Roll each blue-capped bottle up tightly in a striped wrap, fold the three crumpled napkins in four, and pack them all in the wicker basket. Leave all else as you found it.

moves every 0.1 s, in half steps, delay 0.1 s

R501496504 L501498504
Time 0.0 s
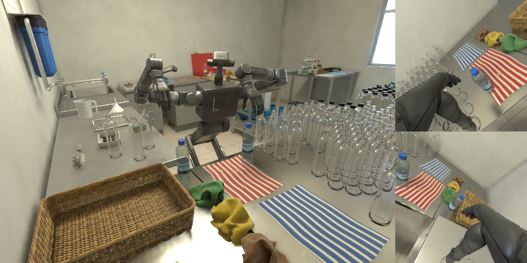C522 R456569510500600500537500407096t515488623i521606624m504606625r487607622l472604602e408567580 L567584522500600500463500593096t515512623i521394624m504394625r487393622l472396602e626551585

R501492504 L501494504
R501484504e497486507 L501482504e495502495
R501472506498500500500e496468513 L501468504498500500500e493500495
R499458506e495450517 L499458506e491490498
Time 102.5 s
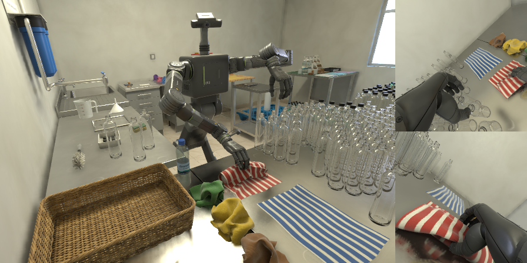C522 R549635465522589460542454422036t516516625i520566624m504567624r487566621l472588610e467558485 L594559502500600500462500593045t515483624i521423625m504423625r487423621l472421610e631523589

R499496504526490515500t501516496i500486498m500489499e496462491
R501500504527492515500t501511497i500487498m500489499
R499502504526494515500t501510497i500489498m500491499r500498500
R498506502526496515500t500510497i500491498m500492499
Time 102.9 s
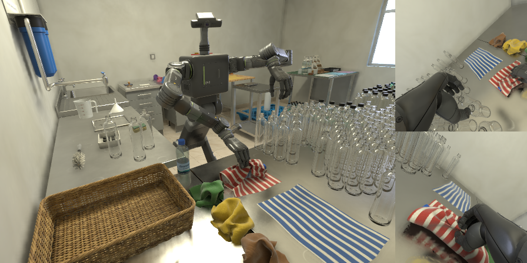C522 R549633466516596476551471419004t517535621i521551622m504556622r487564621l472588610e466550483 L594559502500600500462500593045t515483624i521423625m504423625r487423621l472421610e631523589

R500506502526496517500t500511496i499492498m500494500r500498500
R500506502526496517500i499492498m500495500r500498500e524466495
R500506502526498517500t501514495i499491497m500495500
R500506500526498517500t501515495i500490497m500495500r500498500e520478498
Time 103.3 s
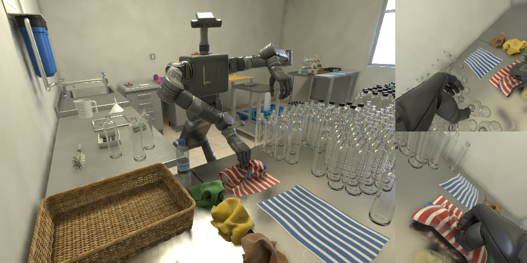C522 R550633466506600492555490417000t516533622i520548623m504549622r487562621l472588610e468543482 L594559502500600500462500593045t515483624i521423625m504423625r487423621l472421610e631523589

R500506500524498518500t501517494i500490497e514492499
R498506502521498514500t501519494i499489497m501495499r500498500
R498506502517500513500t501520493i498489496m501495499
R498506502512500510500t501521492r500498500
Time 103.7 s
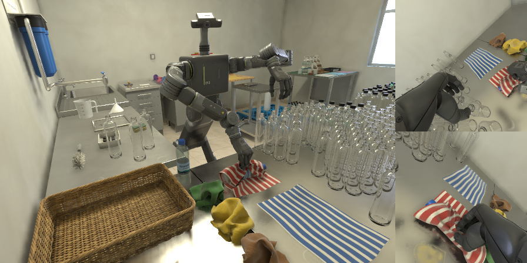C522 R550632466496600507556508417000t516532623i520546624m504546623r488560621l472588610e471539481 L594560502500600500462500593045t515483624i521423625m504423625r487423621l472421610e631523589

R496508503507500507500t502523492i500488494m500494498
hold
R495506505i500488494r500499500
hold
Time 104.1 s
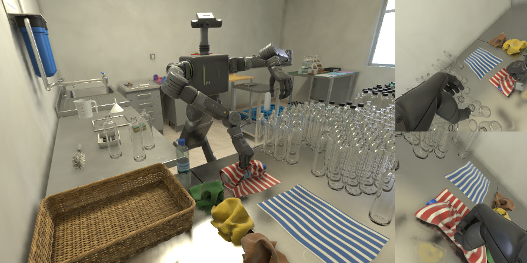C522 R550632466492599511555513418000t516532623i519546624m503543623r488557620l472588610e473538481 L594559502500600500462500593045t515483624i521423625m504423625r487423621l472421610e631523589

hold
Rt502523491
Rm501497498
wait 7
R498496502500502500500
R498488500500504498500t501520493i499492496m501499499l500497501
R500486498498504498500t500511498i501504500m500508501r500502501l501486501
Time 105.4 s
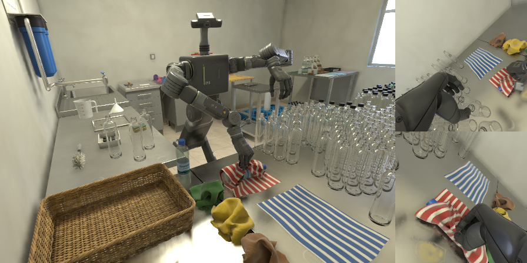C522 R550632466493599511555513417000t516532623i520546624m504543623r488557620l472588610e473538481 L594559502500600500462500593045t515483624i521423625m504423625r487423621l472421610e631523589

R500492498498504498500t499505501i501510502m500512502r500501501l500476500
R502498500498504498500t499496501i502514501m500516501r500506501l500484498
R502500498498504498500t499498501i501508500m501509501r500501500l500489499
R502498498498504498500t499493500i500508499m500509500r500505500l500501499
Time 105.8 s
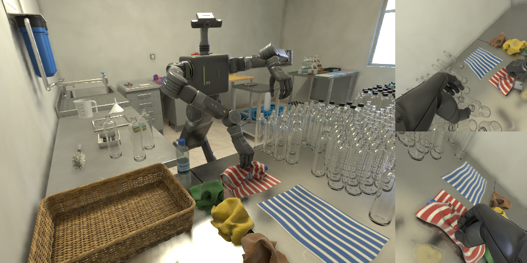C522 R550631465494599510552511416009t515534624i521559626m504558625r488561622l472565610e472538481 L594559502500600500462500593045t515483624i521423625m504423625r487423621l472421610e631523589

R501498496498504498500t500498500i500502500m500503500r500501500l500500499
R502498498496504499500t500493500i500506500m500507500r500507500l500506499
R502498498496504499500t500497500i500502500m500503500r500503500l500503500
R504498497498504498500t500492500i500508500m500507500r500508500l500507500
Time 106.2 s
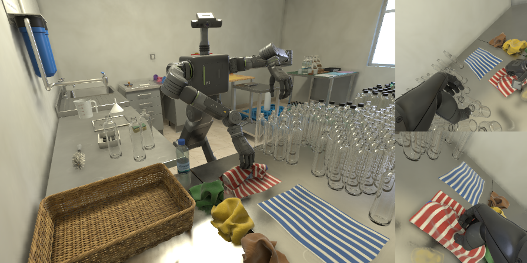C522 R550631464495600508550509414021t515529624i521565625m504565625r488565621l472567609e472538481 L594559501500600500462500593045t515483624i521423625m504423625r487423621l472421610e631523589

R503498495498506498500t500498500i500503500m500502500r500502500l500502500
R501498496498506498500t500493500i500507500m500507500r500506500l500506500
R501498496498504498500t500498500i500502500m500502500r500502500l500502500
R501498496496504499500t500493500i500507500m500507500r500507500l500507500
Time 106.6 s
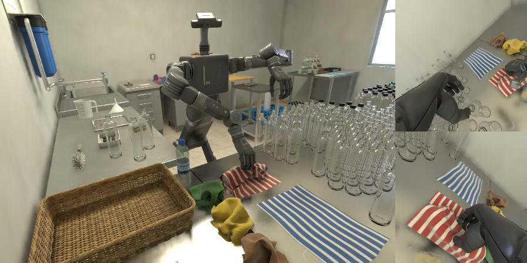C522 R551631463497600506547507412033t515523624i521571625m504571625r488571622l472573609e473539482 L594559502500600500462500593045t515483624i521423625m504423625r487423621l472421610e631523589

R502494498496504499500t500493500i500506500m500506500r500506500l500507500
R502484500496502499500r500505500
R502470498495500497500
R501452496493500495500e491472498
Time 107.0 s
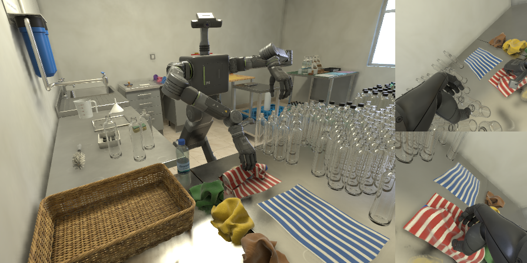C522 R552629462498600504546504411046t514516624i521577625m504577625r488578622l472580609e473539482 L594559501500600500462500593045t515483624i521423625m504423625r487423621l472421610e631523589

R499438496493500495500
R487426498493500493500
R469426500493500493500t501501500l501499500
R451432502494500491500
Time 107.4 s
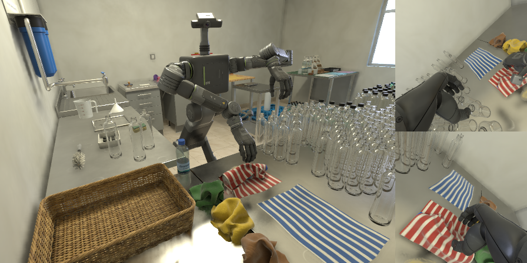C522 R550617460502600499546498411047t515516624i521578625m504578625r488578622l472580609e469533481 L594559502500600500462500593045t515483624i521423625m504423625r487423621l472421610e631523589

R439442500494500493500e422470508
R433456501497502495500e423478512
R437466501497500495500e429486514
R448480504499500496500e440496514
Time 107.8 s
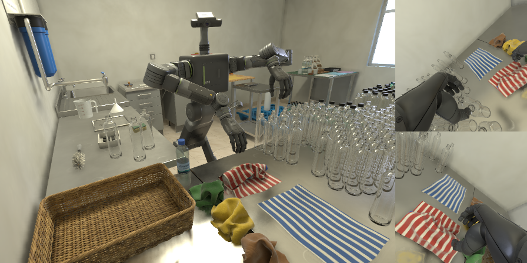C522 R539606460507600495545492411046t515517624i521578625m504578625r488578622l473580609e454527482 L594559501500600500462500593045t515483624i521423625m504423625r487423621l472421610e631522589

R462482504
R480490504500500498500
R492496502
R500500502500500500500
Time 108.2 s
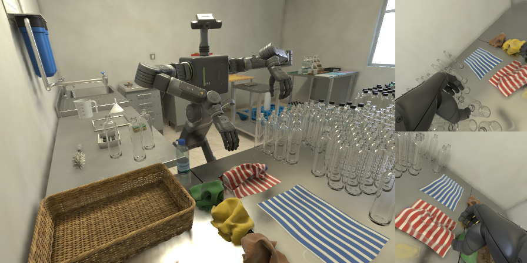C522 R532604460509599494545491411046t515517624i521578625m504578625r488578622l473580609e444527485 L594559502500600500462500593045t515483624i521423625m504423625r487423621l472421610e631523589

hold
hold
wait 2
Rt515505501i500511500m500504501r500501500
Rt541527493i502533495m500521503r499511501l498504500
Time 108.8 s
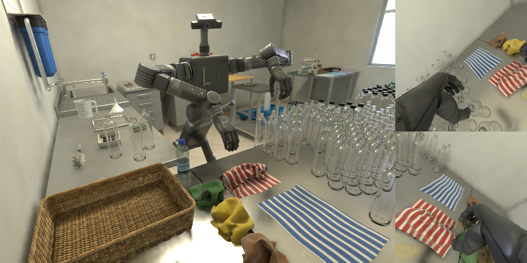C522 R532604460509599495545491411046t515517624i521578625m504578625r488578622l473580609e444527485 L594559501500600500462500593045t515483624i521423625m504423625r487423621l472421610e631523588

Rt551549477i504553481m500544498r498534498l495515496
Rt535564461i505546477m500558484r496551487l491530488
Rt497564456m501546480r496550476l491532483
Rt485542469i501510492l494522485
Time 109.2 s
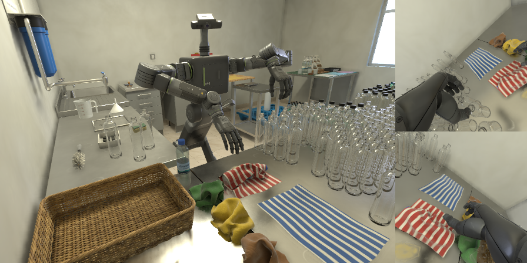C522 R532604460509599495545491411048t571563603i525629610m504623623r485613619l467596605e444527485 L594559501500600500462500593045t515483624i521423625m504423625r487423621l472421610e631523588

Rt488517487i501507493m500510491r499513489l497511491
Rt493503499m500508492r500504496l498506494
R501498504t497501501m500506494r500502498l499504495
R506504507496500499500
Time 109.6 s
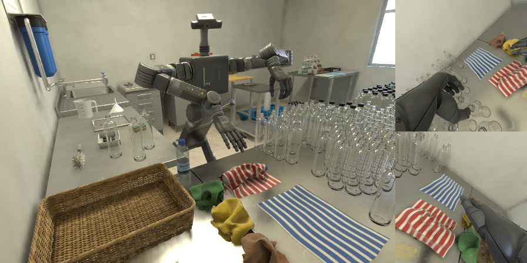C522 R532604460509599495545491411028t558603574i527642598m504650605r483643599l461621588e444527485 L594559501500600500462500593045t515483624i521423625m504423625r487423621l472421610e631523589

R515514513489502498500i500501499
R525526523483502495500
R533536530476502493500t501500500
R538546535474502491500
